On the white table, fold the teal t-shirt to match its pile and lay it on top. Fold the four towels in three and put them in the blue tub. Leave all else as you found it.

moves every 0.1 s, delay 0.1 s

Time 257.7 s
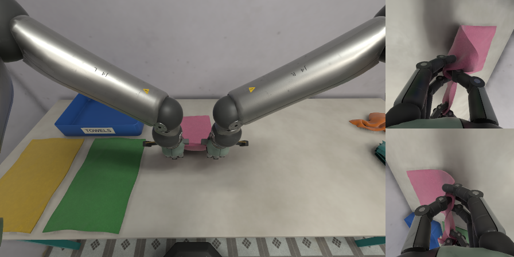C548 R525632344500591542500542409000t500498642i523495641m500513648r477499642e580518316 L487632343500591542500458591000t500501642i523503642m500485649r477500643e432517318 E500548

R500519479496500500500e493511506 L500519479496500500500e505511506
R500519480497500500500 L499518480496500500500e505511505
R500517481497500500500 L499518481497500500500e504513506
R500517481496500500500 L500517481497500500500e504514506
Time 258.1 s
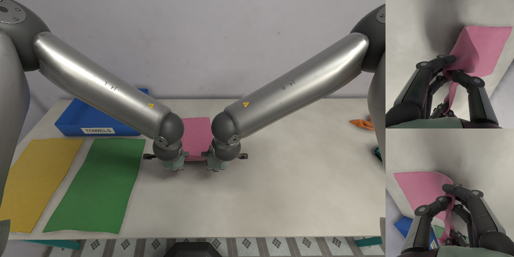C548 R525640335500593537500537407000t500498642i523495641m500513648r477499642e578522319 L487640335500593537500463593000t500501642i523503642m500485649r477500643e435522320 E500548

R500517482496500500500 L500517482496500500500e504513505
R500516483497500500500 L500516483496500500500
R500516483497500500500 L500516483496500500500
R500515483496500500500 L500515483497500500500
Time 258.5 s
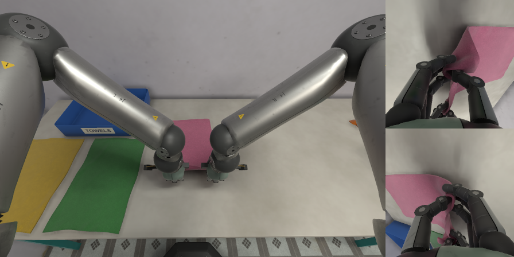C548 R525648328500595532500532405000t500498642i523495641m500514648r477499642e575528321 L487648328500595532500468595000t500501642i523503642m500484649r477500643e437528322 E500548

R500514484496500500500e502518504 L500514485497500499500
R501513486497500500500e507524504 L500513486497500499500
R501513487498500500500e506522504 L499513487497499500500
R500511488498500500500 L499511488497500500500
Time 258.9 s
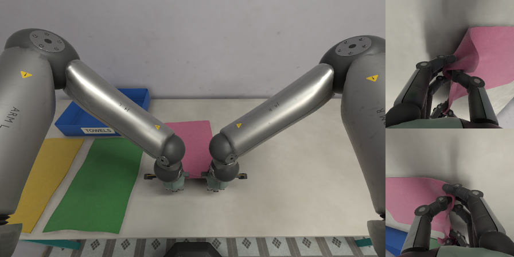C548 R525654322500596528500528404000t500498642i523495641m500514648r477499642e577537323 L487654322500596528500472596000t500501642i523503642m500484649r477500643e439534324 E500548

R500506492 L500506492
R500502497499500500500
R500499499
hold
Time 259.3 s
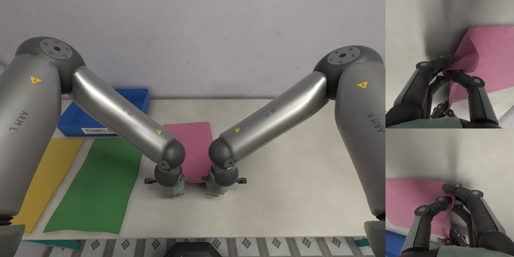C548 R525656320500597526500526403000t500498642i523495641m500514648r477499642e576539324 L487656320501596526500474596000t500501642i523503642m500484649r477500643e439535324 E500548

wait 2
Lt500485491i500502499m500521491r500504498
Lt500491496i500498501m500518494r500501500
Lt500495498i500496502m500516495r500499501
L499500499t500497499i500495502m500514495r500498501
L497500499t500499499i500496502m500513495r500497501
